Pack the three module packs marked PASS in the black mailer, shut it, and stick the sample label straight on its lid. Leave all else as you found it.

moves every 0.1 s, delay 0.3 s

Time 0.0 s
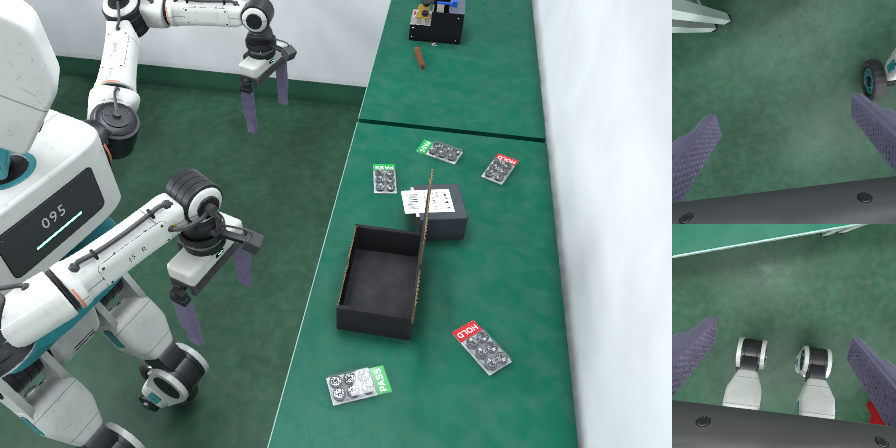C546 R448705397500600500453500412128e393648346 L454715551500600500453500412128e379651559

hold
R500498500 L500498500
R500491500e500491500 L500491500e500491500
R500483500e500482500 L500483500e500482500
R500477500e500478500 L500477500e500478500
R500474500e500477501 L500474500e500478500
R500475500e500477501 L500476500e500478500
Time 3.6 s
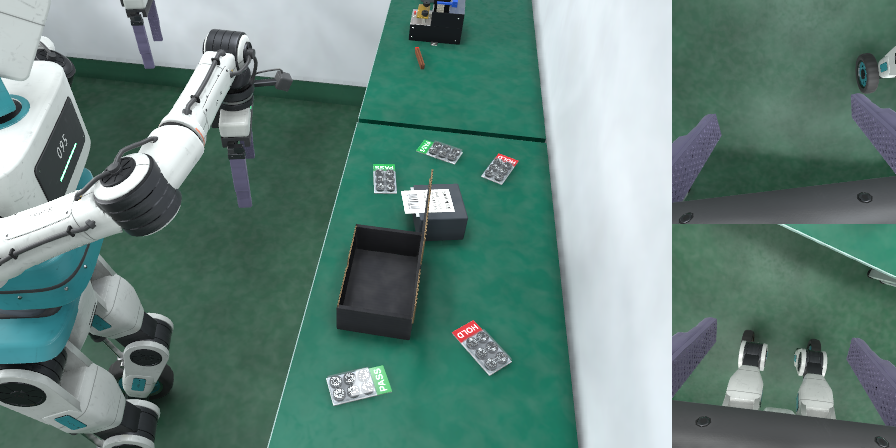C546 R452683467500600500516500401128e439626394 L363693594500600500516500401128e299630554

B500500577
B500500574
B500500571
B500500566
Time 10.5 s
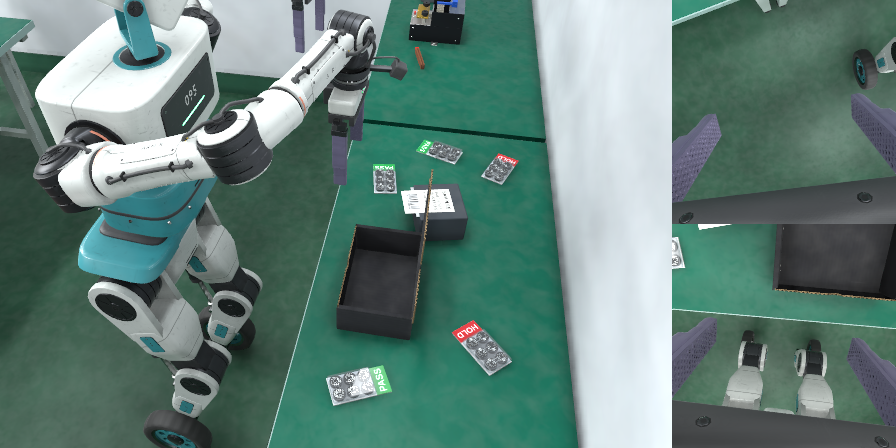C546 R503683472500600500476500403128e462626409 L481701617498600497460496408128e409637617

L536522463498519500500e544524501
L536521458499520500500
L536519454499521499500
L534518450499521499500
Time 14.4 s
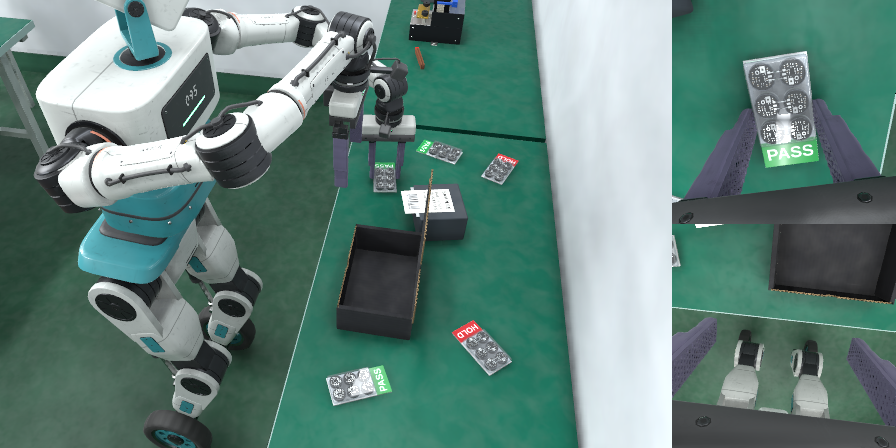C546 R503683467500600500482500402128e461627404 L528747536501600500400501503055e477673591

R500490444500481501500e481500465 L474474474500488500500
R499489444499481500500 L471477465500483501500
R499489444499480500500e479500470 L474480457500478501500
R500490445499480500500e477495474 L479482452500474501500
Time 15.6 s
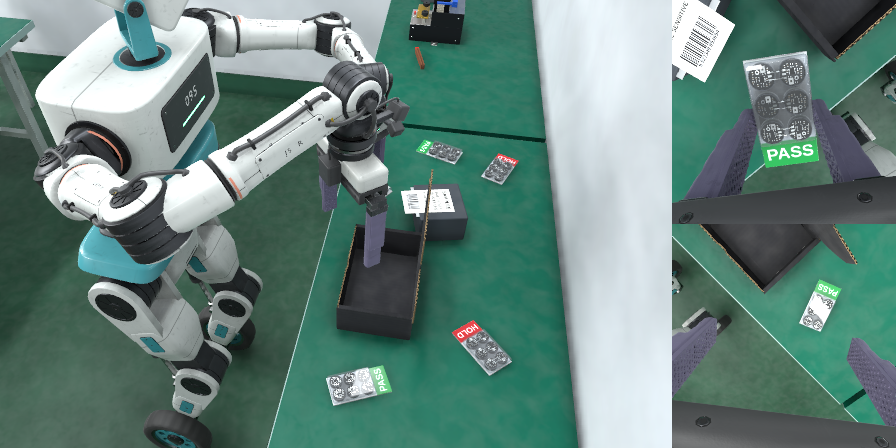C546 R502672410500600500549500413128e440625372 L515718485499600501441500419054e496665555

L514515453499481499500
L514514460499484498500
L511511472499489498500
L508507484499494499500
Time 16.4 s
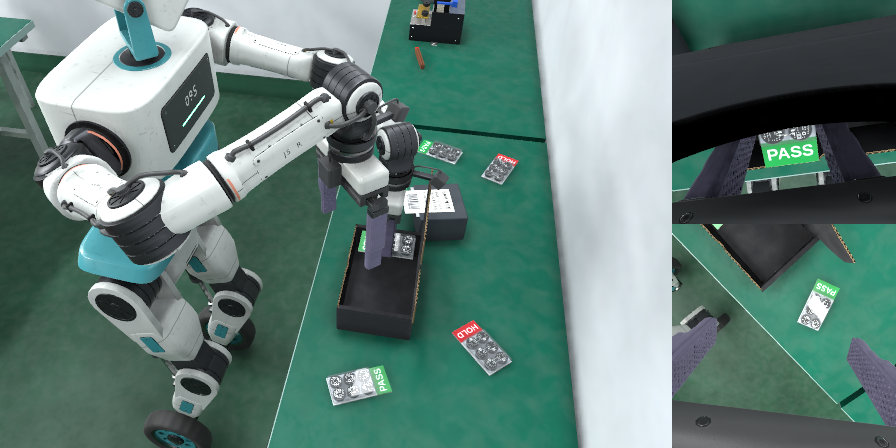C546 R502672410500600500549500413128e440625373 L524726454500600501481501402054e494665521

L500500500500499500500
L500501500
L500508500500500500500
L500518500
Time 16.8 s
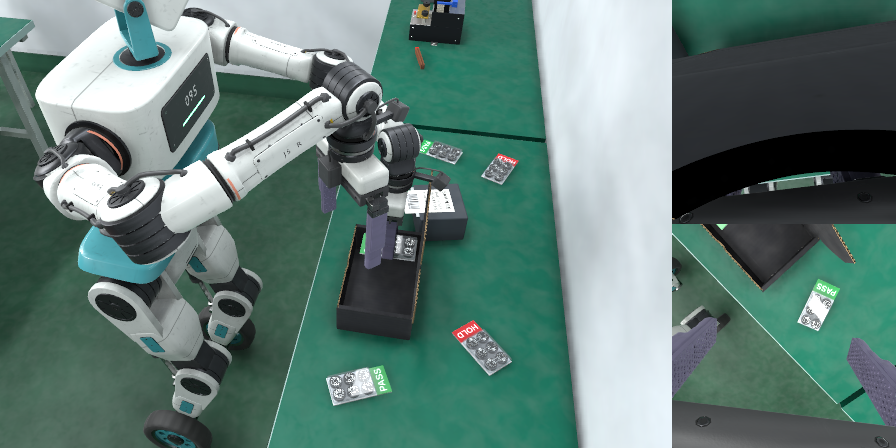C546 R502672410500600500549500413128e440625373 L525726454500600500481500402054e494666522

L499532500
L499542500
L499541500
L499533500e496513500
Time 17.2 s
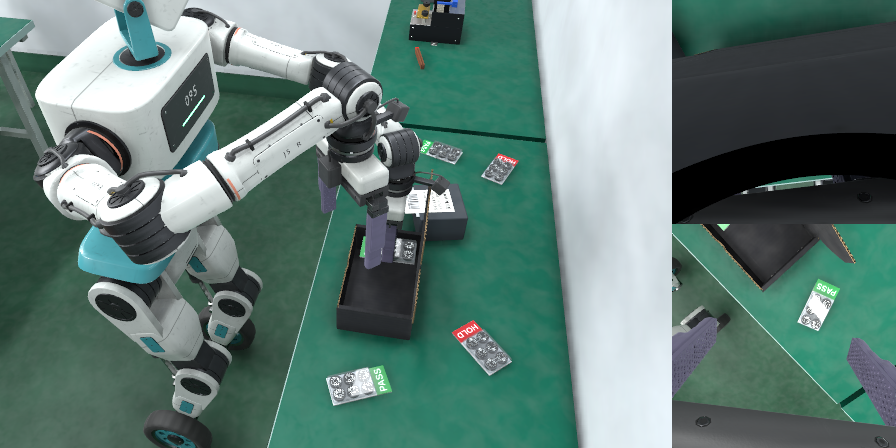C546 R502672410500600500549500413128e440625373 L525732453500600500482500402054e493670521

L500521500
L500511500500500500512
L500505500
L500502500
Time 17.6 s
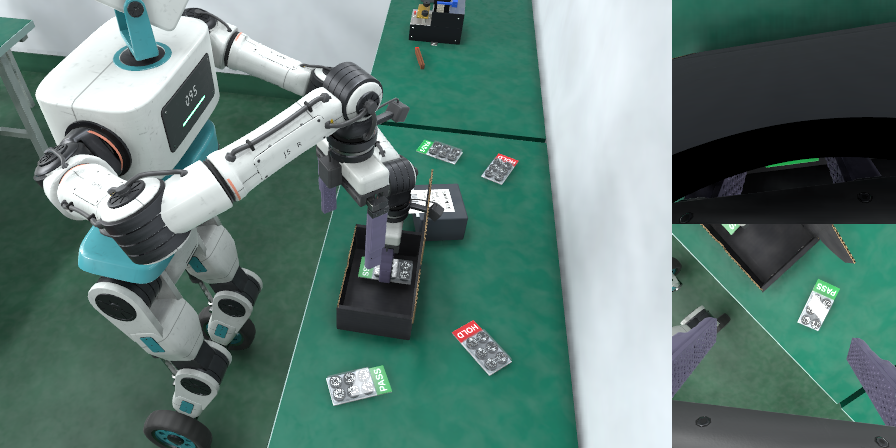C546 R503672410500600500549500413128e440625373 L524748454500600501482501402054e491676521

hold
hold
hold
hold
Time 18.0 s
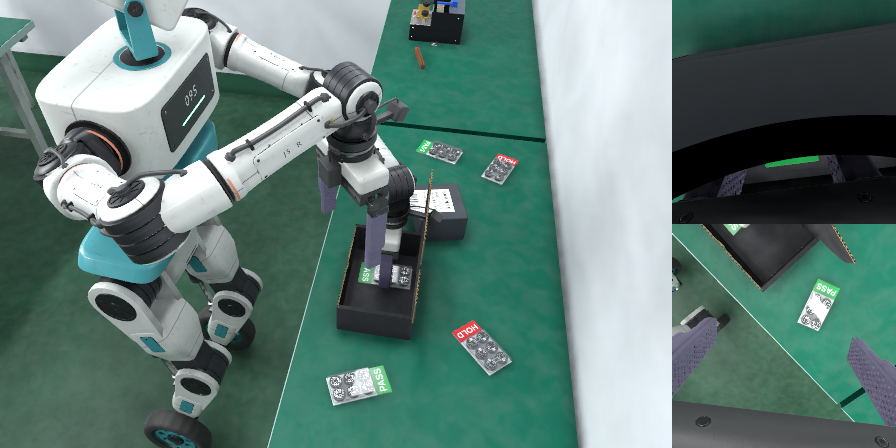C546 R502672410500600500549500413128e440625372 L524750454500600501482501402066e491677520

hold
L500493500
L500485500
L500474500
L501467500499500498500
L504466499498500488500
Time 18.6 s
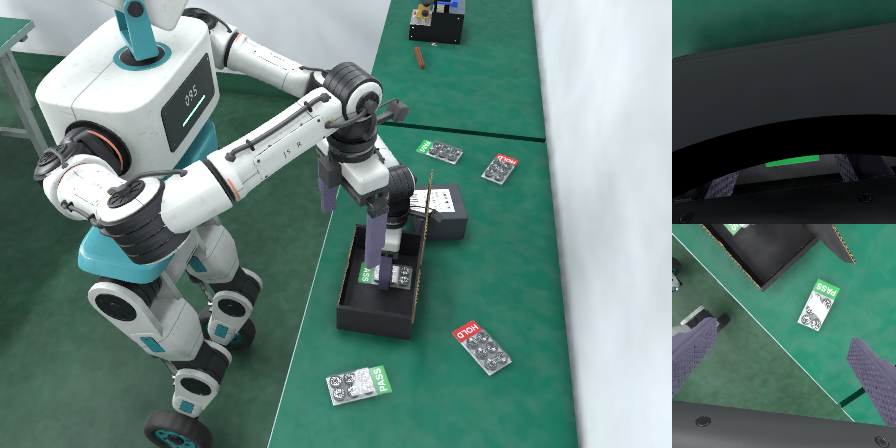C546 R502672410500600500549500413128e440625372 L524747454500600501482501402066e492676521

L505469500497500481515e509485523
L499473504499501496500e506484510
L493475510502501514500e502487496
L490477518502503514500
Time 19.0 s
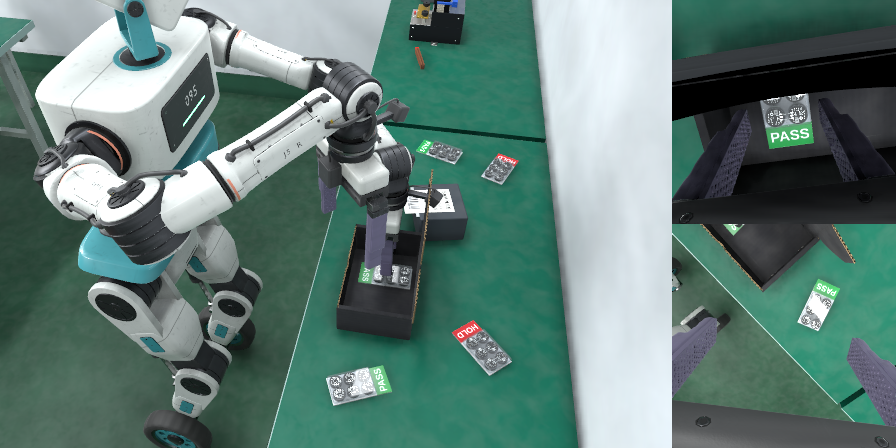C546 R503672410500600500549500413128e440625372 L525734453512599498482501402066e495670527

L490478527500505505500
L494479538499507500500
L499482546498508498500
L508486550498509498500
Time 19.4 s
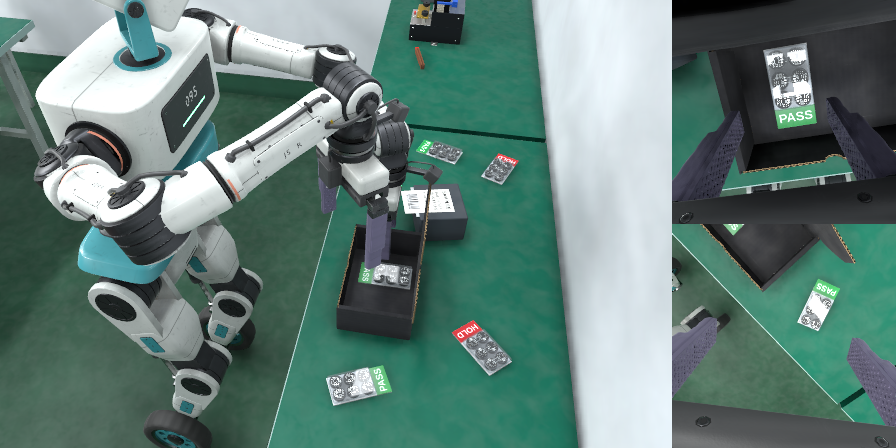C546 R503672409500600500549500413128e440625373 L522724459503600499478499402081e496665533

L516489551498508498500
L523492551498506498500e493494546
L528494551499505498500
L530496550500503498500
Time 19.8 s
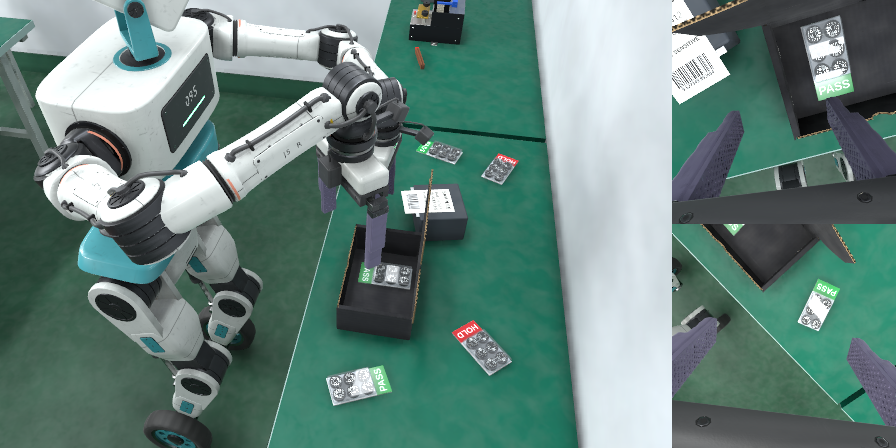C546 R502672410500600500549500413128e440625373 L525715482506600494465497406081e496665555

L531499550500502497500
L532501550500501497500
L530504550500500497500
L529506550500500496500
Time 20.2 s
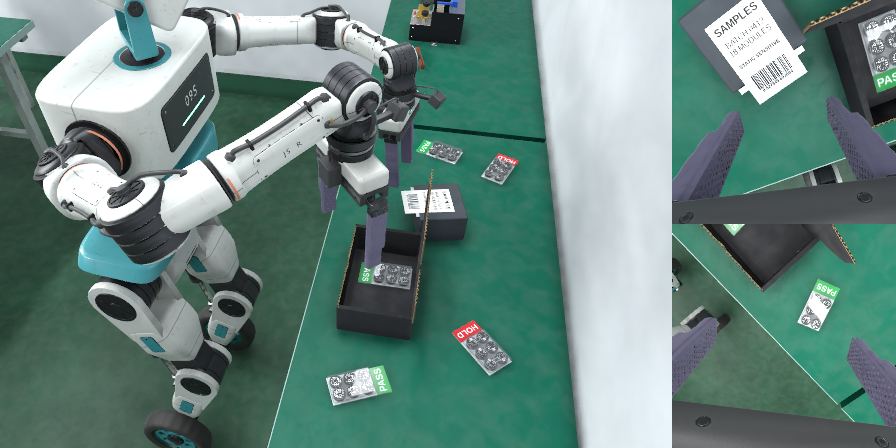C546 R502672410500600500549500413128e440625372 L536713502509599492460497408081e491663572

L528508551499500496500e487498524
L526508552499501496500
L525508552500502496500
L524509551500503496500
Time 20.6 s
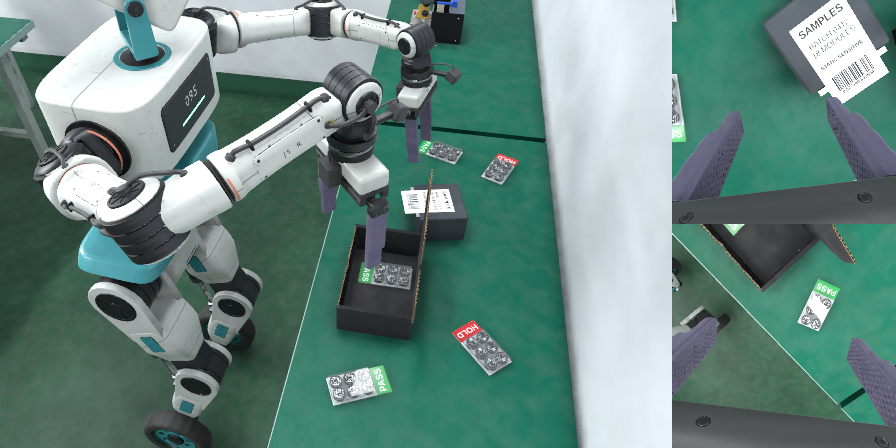C546 R502672410500600500549500413128e440625372 L550716527514599491459498409081e486663583

L524510550499504496500
L520510545499503496500
L516509538500503496500
L512507527
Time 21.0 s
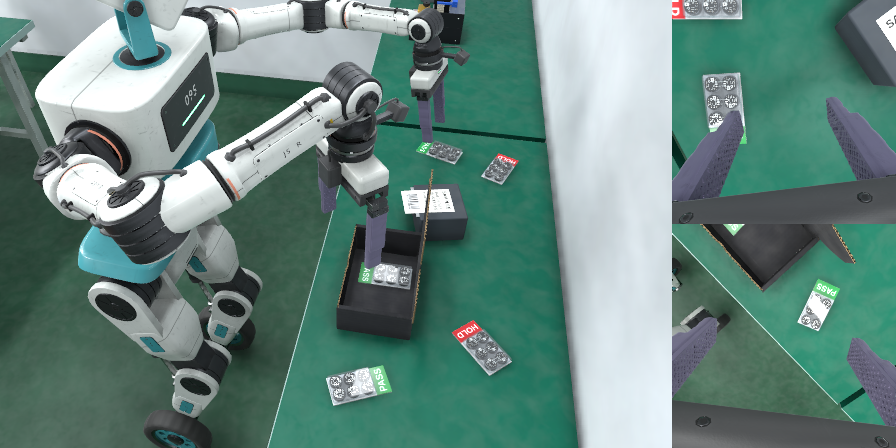C546 R502672410500600500549500413128e440625372 L560719547518598489455499411081e481664590

L507504516500501498500
L503502507
hold
hold
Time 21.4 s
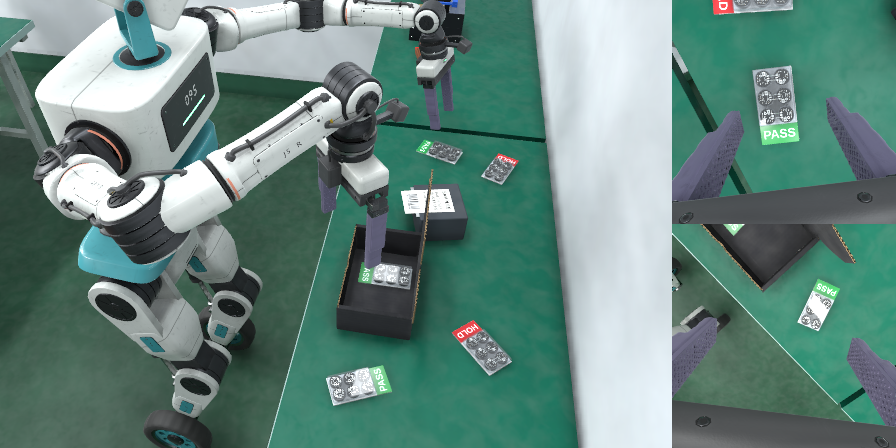C546 R503672410500600500549500413128e440625372 L566723563522597487451500413081e479665592

hold
L501509499500500500497
L501519500
L502534500500501500500e501509497
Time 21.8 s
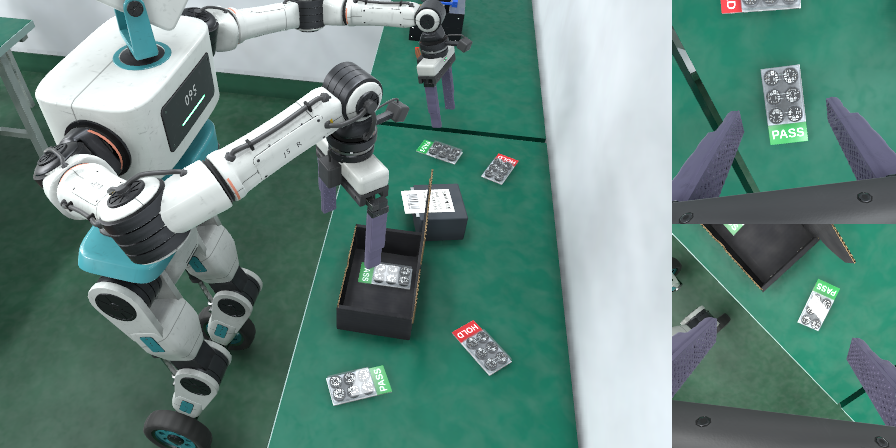C546 R502672410500600500549500413128e440625372 L566723563523597487451500413081e479665592

L504545499e502513494
L503545500e502515493
L501538500
L500526500
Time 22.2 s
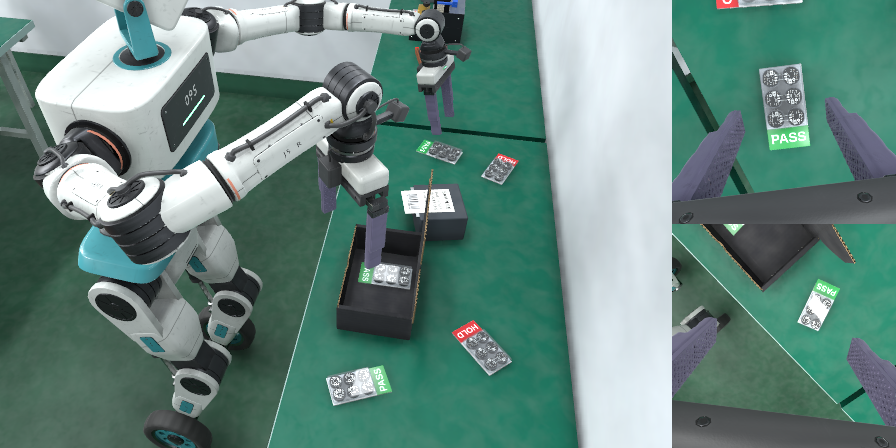C546 R502672410500600500549500413128e440625372 L568737563522597487451500413078e480669590

L500515500501500499469
L501506500
L500501500500500500500
L500501500
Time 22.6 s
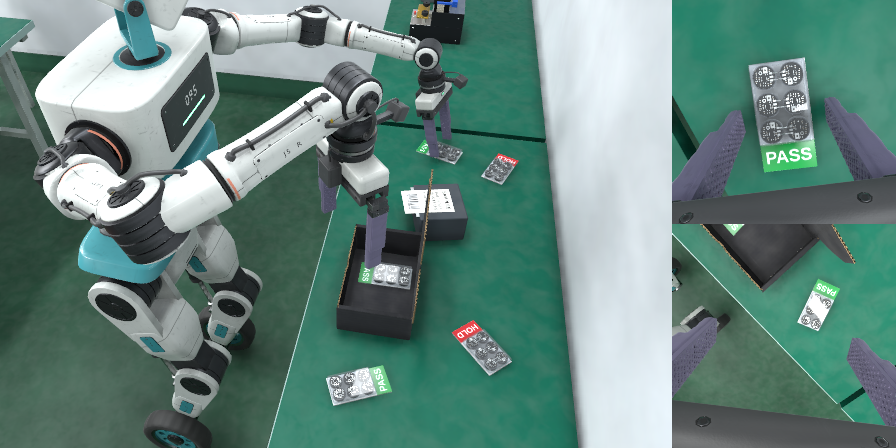C546 R502672410500600500549500413128e440625372 L568749563523597487451500413068e480674588

hold
hold
R499500494 L500494500500500500490
R497500486 L500486499
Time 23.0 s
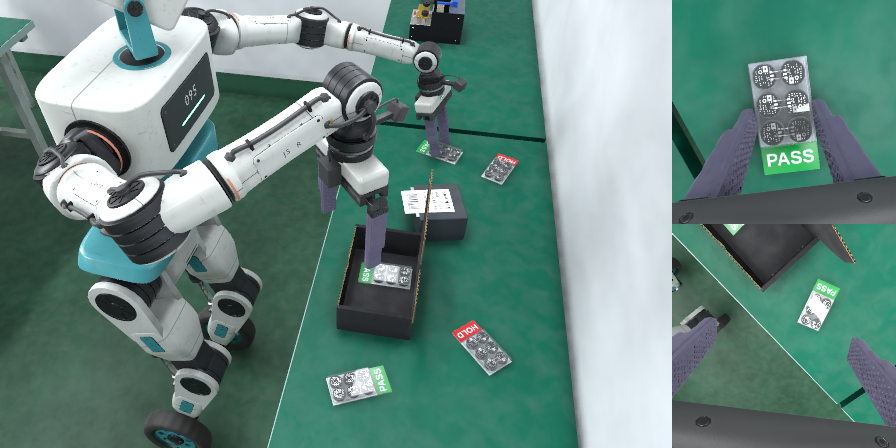C546 R502672410500600500549500413128e440625372 L568750563523597488451501413055e480674588

R494500475 L500473499
R493499467 L497464496
R492499463 L491462489500499501500
R492500465 L485464479500497501500
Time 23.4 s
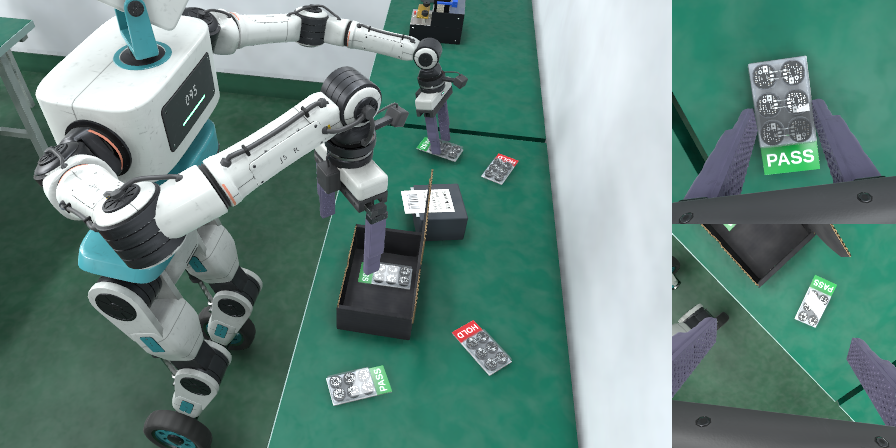C546 R501672402500600500549500413128e438626369 L568741563523596488451501413055e479672589

R494500474 L478469470500496500500
R497500484 L472474464499496500500e495489509
R499500493 L468479460499495501500
L466482457499495501500
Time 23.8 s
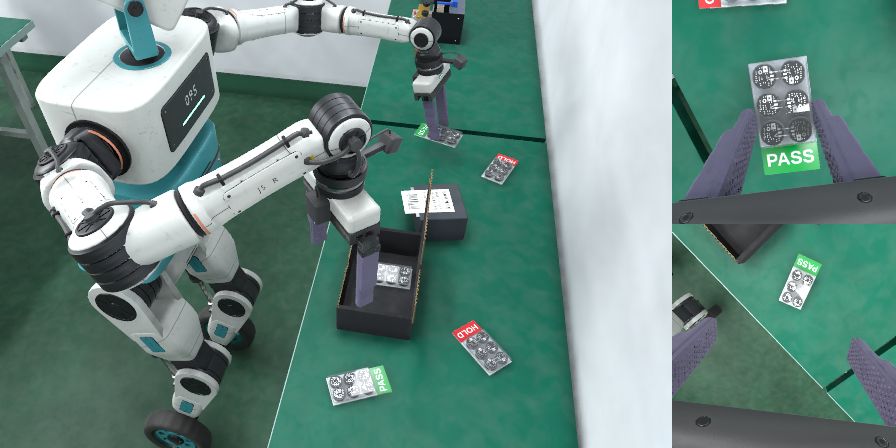C546 R498671389500600501549500413128e432629364 L561728554524596489454501411055e477667593

L464484455500495501500
L463486456500496501500
L463489455499496501500
L463491454499496501500
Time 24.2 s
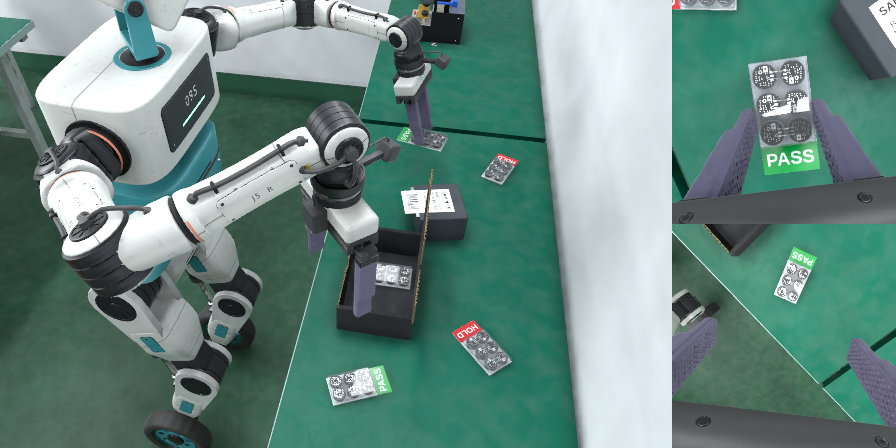C546 R498671387500600500549500413128e431629363 L547719536525596491461501408054e477664594

L464494453500496501500
L466497451500496501500e520500471
L469499450499497501500
L471499448499497501500
